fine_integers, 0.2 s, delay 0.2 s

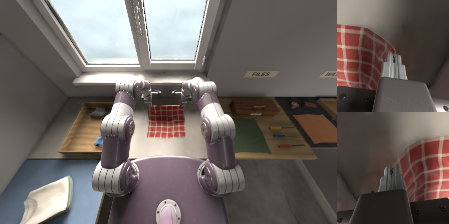R 594 -125 924, 6 0 -100, -100 0 -6, 2. L 594 151 925, 7 -1 -100, 100 -1 7, 2. Base. Head 0 55. Camera 18 0 1651, 57 0 -82, 0 -100 0
59369,-12529,92413,-21887,21907,-588,236,59383,15080,92542,21914,21735,611,197,0,0,0,-2,9584

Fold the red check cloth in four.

53104,-12489,92661,-22218,22203,-95,38,53057,15174,92792,22111,22116,77,0,8,2,0,-4,9578
